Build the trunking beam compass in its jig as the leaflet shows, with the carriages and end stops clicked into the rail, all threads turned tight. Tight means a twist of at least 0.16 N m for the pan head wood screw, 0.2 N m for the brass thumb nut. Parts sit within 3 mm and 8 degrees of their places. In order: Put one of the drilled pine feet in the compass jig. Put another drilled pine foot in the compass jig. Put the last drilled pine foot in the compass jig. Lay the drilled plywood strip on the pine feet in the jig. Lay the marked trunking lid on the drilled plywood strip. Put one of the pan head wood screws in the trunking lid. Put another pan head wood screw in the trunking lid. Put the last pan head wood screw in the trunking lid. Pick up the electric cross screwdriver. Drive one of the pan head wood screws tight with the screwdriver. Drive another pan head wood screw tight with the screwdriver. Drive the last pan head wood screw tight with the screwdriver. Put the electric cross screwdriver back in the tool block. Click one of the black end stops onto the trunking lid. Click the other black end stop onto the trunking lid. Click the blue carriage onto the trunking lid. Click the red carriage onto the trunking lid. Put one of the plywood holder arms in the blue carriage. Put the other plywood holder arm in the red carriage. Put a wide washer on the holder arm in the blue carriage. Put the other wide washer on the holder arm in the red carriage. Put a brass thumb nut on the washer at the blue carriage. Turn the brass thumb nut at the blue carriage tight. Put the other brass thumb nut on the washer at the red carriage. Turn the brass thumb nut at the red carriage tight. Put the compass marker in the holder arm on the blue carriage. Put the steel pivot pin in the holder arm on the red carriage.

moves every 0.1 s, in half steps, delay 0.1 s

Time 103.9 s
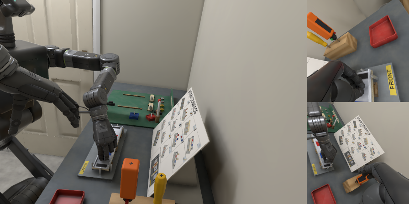C526 R445568350500600500584500554096t515488623i521606624m504606625r487607622l472604602e363562341 L466637406510599503458501591000t515457624i523447625m506445625r490459562l479460556e453576505

Lt500511500i501491500m500493500r500501503
Lt500511500i501491500r500500502l500500502
Li500492500m500496500r500500502
Ll500501501
hold
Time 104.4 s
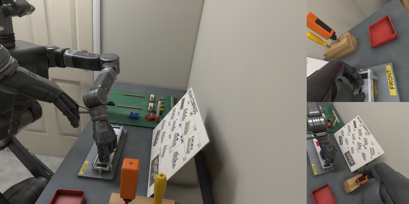C526 R445568350500600500584500554096t515488623i521606624m504606625r487607622l472604602e363562341 L466637406510599503458501591014t515468624i524438625m506438625r490459565l478460559e453576505

Li500501500
hold
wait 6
L500488504
L500478504
L498472502
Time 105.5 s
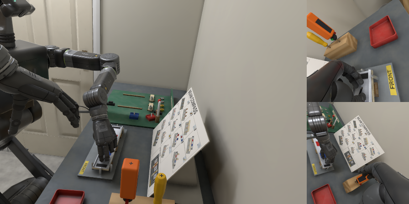C526 R445568350500600500584500554096t515488623i521606624m504606625r487607622l472604602e363562341 L466636406510599503458501591016t515469624i524438625m506438625r490459566l478461559e453576505

L498474502
L498482502
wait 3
Lt500501501i500498501
Lt500510502i499487503m499507494
Lt500525502i497472502m499518476
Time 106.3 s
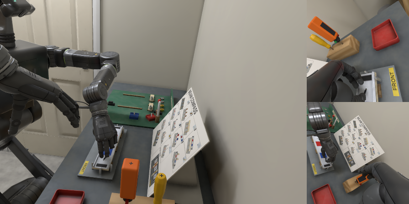C526 R445568350500600500584500554096t515488623i521606624m504606625r487607622l472604602e363562341 L466632406510599503458501591018t515470625i524436626m506438625r490459566l478461559e453574506

Lt500536500i493464499m500519459
Lt500533497i494470496m501509459
Li494484496m501500476
Lm500499490
Lm500500497
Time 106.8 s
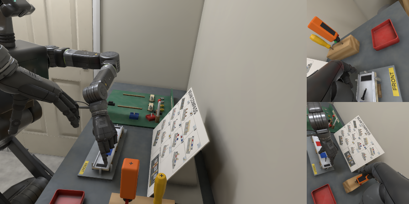C526 R445568350500600500584500554096t515488623i521606624m504606625r487607622l472604602e363562341 L466632406510599503458501591070t515510624i516395624m506456577r490459566l478461559e453574506

hold
L500496502498486502500t500495501i500505501m500500499
L502494504498462504500t500489501i500511501
L504494504496446506500t500487501i500512501
L504492504494438508500t500488500i500512500e492488470
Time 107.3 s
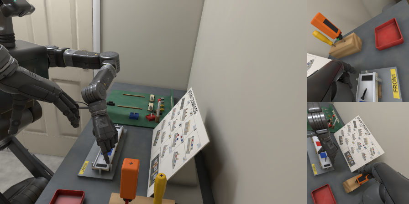C526 R445568350500600500584500554096t515488623i521606624m504606625r487607622l472604602e363562341 L466632406508600504448501585063t515507624i515401625m506456575r490459566l478461559e453573505

L504494506494438508500t500488500i500513500
L504492506494436506500t500488500i500513500
L504498508494446504500t500487500i500513500
L504504508496466502500t500489500i500512500
L504508508498484502500t500491500i500512500
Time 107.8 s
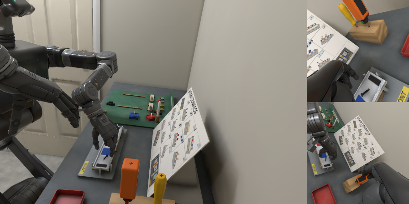C526 R445568350500600500584500554096t515488623i521606624m504606625r487607622l472604602e363562341 L467631407501600501412500547033t515487624i515421625m506456575r490459566l478461559e451572498

Lt500492500i500511500
L500500502t500491500i500511500
Lt500490500i500505500
Lt500493500i500503500
Lt500498499i500504499m500500499r500500499
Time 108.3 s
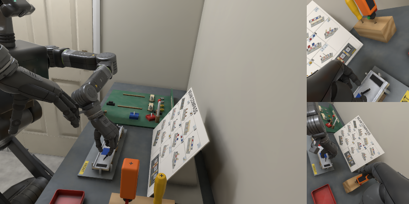C526 R445568350500600500584500554096t515488623i521606624m504606625r487607622l472604602e363562341 L468632408500600500409500541011t515473625i515437625m506457574r490459566l478461559e451573497

Lt500499500i500502500m500499500r499500500
Lt500498500m500500499
Lt500497500i500501500m500500499r500500499l501500499
Lt500499500i500499500m500500501r500500501l501500500
Lt500498499i500503499m500500499r500500499
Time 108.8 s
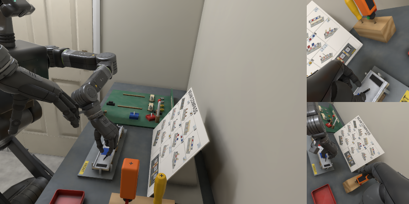C526 R445568350500600500584500554096t515488623i521606624m504606625r487607622l472604602e363562341 L468632407500600500409500541005t515468624i516440625m506456573r490460565l479461559e451573497

Lt500499500i500499500m500500501r500500501l500500501
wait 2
L500500504
L500504506500502498500
L500508506500504498500
L500510504
L500510504
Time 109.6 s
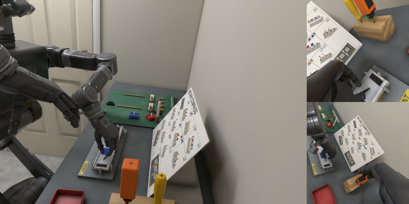C526 R445568350500600500584500554096t515488623i521606624m504606625r487607622l472604602e363562341 L468634408501600500410501543004t515467624i516439625m506456574r490460566l479461560e451574498

L500508502
L498508502
L498506502
L498506502
L498504502
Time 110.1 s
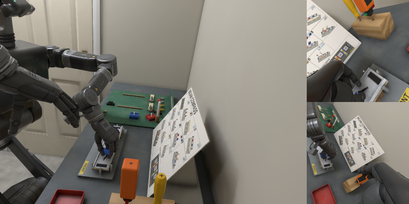C526 R445568350500600500584500554096t515488623i521606624m504606625r487607622l472604602e363562341 L468636408501600500410501543004t515467624i516439625m506456574r490460566l479461560e451576498

hold
L498502502
hold
L498498502
hold
hold
Lt500501500
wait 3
L498496500t500496500i500504500
L496496498
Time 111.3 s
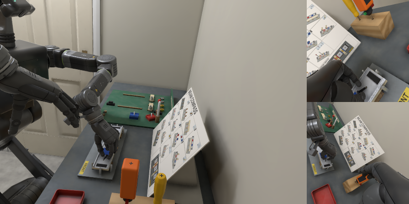C526 R445568350500600500584500554096t515488623i521606624m504606625r487607622l472604602e363562341 L468637408501600500410501543004t515467624i516439625m506456574r490460566l479461560e451576498

L496496494t500498500i500502500
L496496494t500498499i500502499m500500499r500500499l500500499
L496498498t500499500i500501500m500501500r500501500l501500500
Lt500498500i500502500m500500499r500500499l500500499
Li500501500m500500498r500500498l500500499
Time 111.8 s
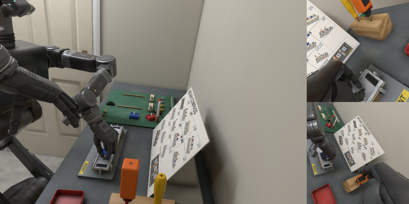C526 R445568350500600500584500554096t515488623i521606624m504606625r487607622l472604602e363562341 L467637406501600500410501543000t515463624i516443625m506456574r490460566l479461559e450576496

Lm500500497l500500498
Lt500501500i500499500m500500501r500500501l500500501
L500498502500502500500
L498498504500514500500i500499501
L496498504500528500500
L494498506500534500500
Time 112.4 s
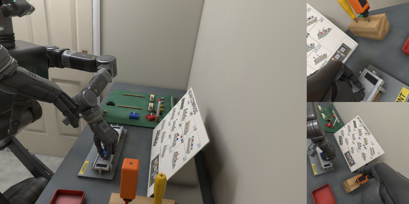C526 R445568350500600500584500554096t515488623i521606624m504606625r487607622l472604602e363562341 L467637407501600500414501551000t515463624i516443626m506456574r490460566l478461560e451577498

L494498506500536500500
L494498506498536500500
L494498506498536500500
L494498506500534502500e504498518
L496498506500534502500
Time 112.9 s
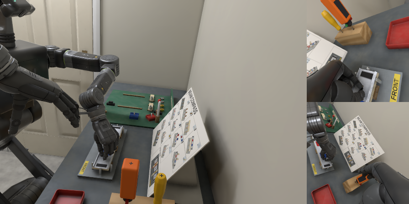C526 R445568350500600500584500554096t515488623i521606624m504606625r487607622l472604602e363562341 L466637407501600500432501573000t515463624i516443626m506456574r490460566l478461560e453578504

L496496506500536500500
L496498506498536500500
L498496506498536500500
L498498508500534500500
L496498508500534500500
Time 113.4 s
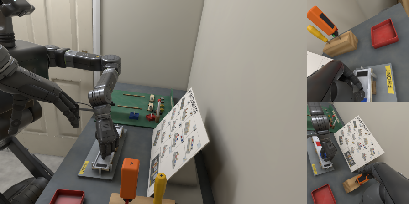C526 R445568350500600500584500554096t515488623i521606624m504606625r487607622l472604602e363562341 L465637408500600499458501591000t515463624i516443626m506456574r490460566l478461560e454578509

L496498508500536500500
L498498508500536500500
L498498508500534500500e500510502
L498498506498522500500e500504502
hold
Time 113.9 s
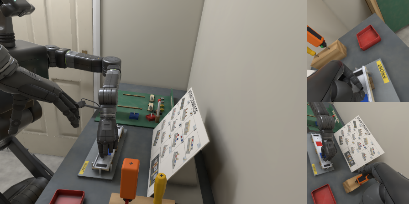C526 R445568350500600500584500554096t515488623i521606624m504606625r487607622l472604602e363562341 L465637410500600499488501599000t515463624i516443626m506456574r490460566l478461560e454581511

hold
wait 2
Lt500501501i500498500
L498494502502500500500t500504501i499496500
L498490502t500504500
L498486502
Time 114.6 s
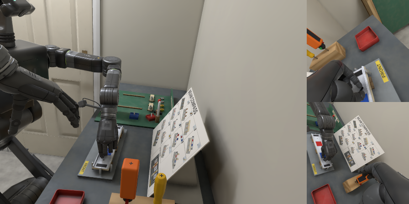C526 R445568350500600500584500554096t515488623i521606624m504606625r487607622l472604602e363562341 L465637410500600500488500599000t515465625i516442626m506456574r490460566l478461560e454581511

L498482504
L500476504
L500470502
L500466502
L498468502
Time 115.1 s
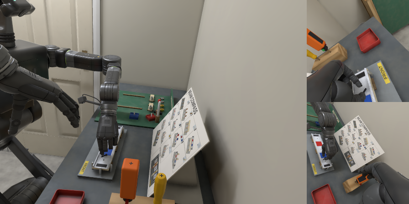C526 R445568350500600500584500554096t515488623i521606624m504606625r487607622l472604602e363562341 L465632410500600500488500599004t515467624i515440626m506456574r490460566l478461560e454579511

L498474502
L498484502
hold
hold
hold
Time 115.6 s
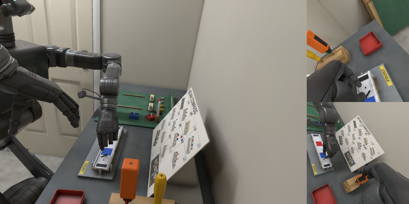C526 R445568350500600500584500554096t515488623i521606624m504606625r487607622l472604602e363562341 L465627410500600500488500599004t515467624i515440626m506456574r490460566l478461560e454576511

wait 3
Lt500501500i500497500
Lt500510502i499486502
Lt500526503i499470502
Lt500538500i499462499
Lt501535497i501469496
Li501483496
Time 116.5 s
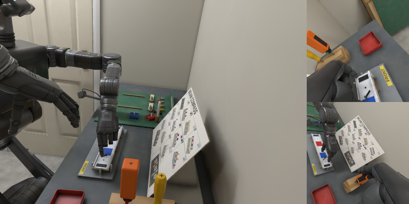C526 R445568350500600500584500554096t515488623i521606624m504606625r487607622l472604602e363562341 L465627410500600500488500599052t515498627i514405627m506456574r490460566l478461560e454576511

Lt500509497
hold
hold
hold
L502504504498490512500t500489502i500505502
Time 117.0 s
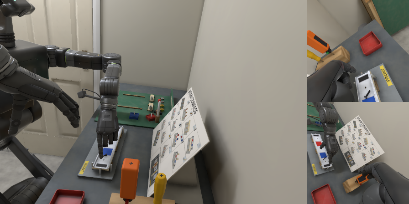C526 R445568350500600500584500554096t515488623i521606624m504606625r487607622l472604602e363562341 L465627410500600500488500599071t515512623i515394624m506456574r490460566l478461560e454576511

L506512506494480524500t500485502i500510502
L510518506492476530500t500483496i500511501
L508518506492476530500t500488492i500512498
L506518504492476528500t500488485i499511492
L504520504492476528500t501490486i500512485
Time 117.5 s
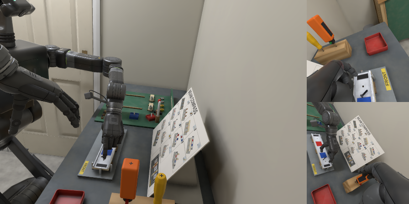C526 R445568350500600500584500554096t515488623i521606624m504606625r487607622l472604602e363562341 L466631410480598494472500596043t515492619i515410624m506456574r490460566l478461560e454581513

L502522504492482520500t501488490i501511484e500522510
L500522504494490510500t502488496i502510490
L498516504498496504500t501486498i501510496
Lt501491500i501511500
L498498502i501511500
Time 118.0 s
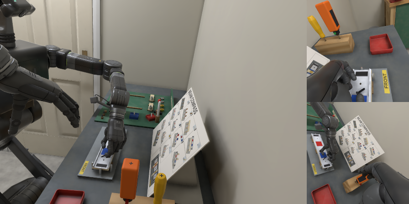C526 R445568350500600500584500554096t515488623i521606624m504606625r487607622l472604602e363562341 L466636410468594487461500592015t517473607i517428608m506456574r490460566l478461560e454587516

Li500505500
Lt500501500i500501500
Lt499505499i500502499m500500499r500500499l501500499
Lt500502500i500502500m500500501r500500501l501500500
Lt500501500i500501500m500500501r500500501
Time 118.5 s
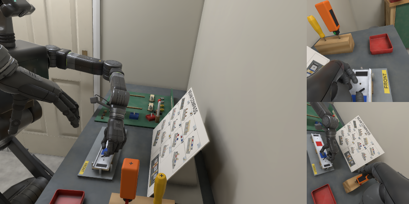C526 R445568350500600500584500554096t515488623i521606624m504606625r487607622l472604602e363562341 L466636410468594487461500592011t517472606i518436608m506456574r490460566l479461559e454587515

Lt500498500m500500499r500500499l500500499
Lt500498500i500501500m500499500r500500499l500500501
Lt500499499i500502499m500500499l500500499
Lt500499499m500500499r500500499
Lt500499500i500501500m500500501r500500501l501500500
Lt500499500i500501500m500500499r500500499l500500499
Lt500499500m500500499
L498500502t500499500i500499500m500500501r500500501l500500501
L498504502
L498508502498500500500
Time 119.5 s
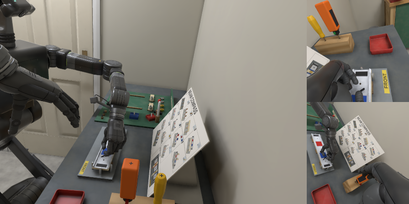C526 R445568350500600500584500554096t515488623i521606624m504606625r487607622l472604602e363562341 L466636410468594487461500592007t517469606i518438607m506457573r490460565l479461559e454587515

L500510502
L500510502
L498510502
L498508502
L498508502
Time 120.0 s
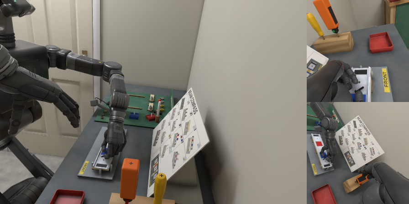C526 R445568350500600500584500554096t515488623i521606624m504606625r487607622l472604602e363562341 L466639410468594486461501592007t517469606i518437608m506456574r490460566l479461560e454589515

L500506502
L498504504
L498504504
L498504502
L500504502
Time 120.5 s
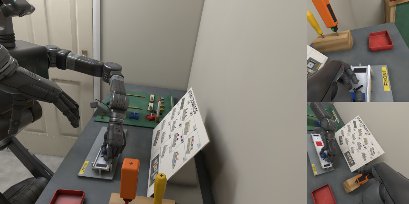C526 R445568350500600500584500554096t515488623i521606624m504606625r487607622l472604602e363562341 L466641410468594486461500592007t517469606i518437608m506456574r490460566l479461560e454590515

L500504502
hold
L498498502
hold
Lt500500501
hold
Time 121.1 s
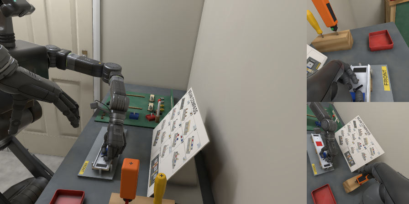C526 R445568350500600500584500554096t515488623i521606624m504606625r487607622l472604602e363562341 L466642410468594486461500592007t518469606i518437608m506456574r490460566l479461560e454590515

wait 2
Lt500499500i500501500
Lt500495500i500505500
hold
Li501505500
Li501505500
Li501505500
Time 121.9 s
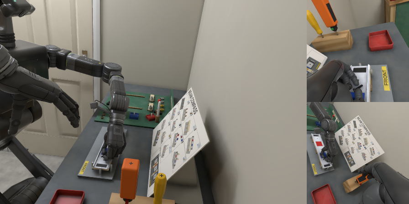C526 R445568350500600500584500554096t515488623i521606624m504606625r487607622l472604602e363562341 L466642410468594486461500592000t518464606i519442608m506456574r490460566l479461560e454590515

Lt500499500i501505500
Lt500498500i500504500
Lt500497500
Lt500496500i499500500
Lt500499499i500502499m500500499r500500499l500500499
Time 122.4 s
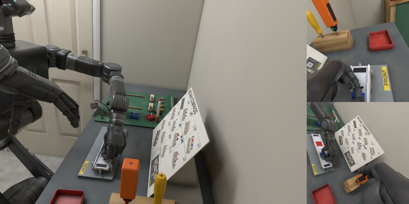C526 R445568350500600500584500554096t515488623i521606624m504606625r487607622l472604602e363562341 L466642410468594486461501592000t518462606i519448608m506456574r490460566l479461560e454590515

L500500502t500498498i501504497m500500497r500500497l500500497
Li501505497l501500497
L498500502t500497499m500500497r500500497
Li501504499m500500497r500500497l501499497
L498500504t500498499i501503499m500500497r500500497
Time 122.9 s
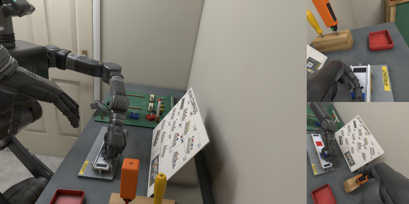C526 R445568350500600500584500554096t515488623i521606624m504606625r487607622l472604602e363562341 L466642410468594486461501592000t518462606i519448607m507456571r490460563l479461557e454591515

Lt500497499m500500497
Li500504498m500500497r500499498l500499498
Lm500500497
Lr500499498
Lm500499498l500500499
